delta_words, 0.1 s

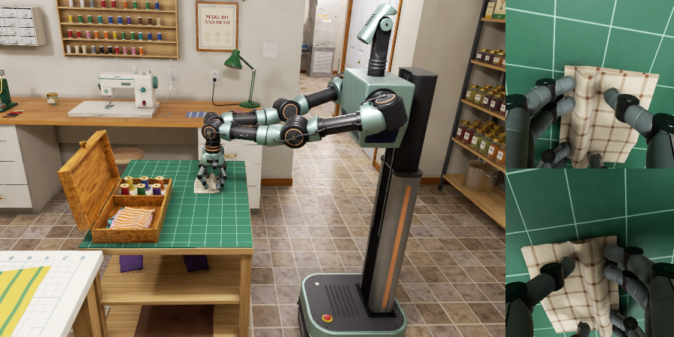R -144 700 1538, -1 100 -1, 100 1 -4, 29, tips 0 -24 145, 12 22 147, -12 22 147. L -138 700 1440, -1 100 0, -99 -1 -16, 29, tips 0 23 145, 12 -22 146, -12 -22 147. Base. Camera 1582, 1 40 92, 100 -3 0

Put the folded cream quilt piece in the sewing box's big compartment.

R right 0 close 1t500500500i500500500m500500500 L right 1 away 1 open 1t500500501i500500500m500500500 B500500500
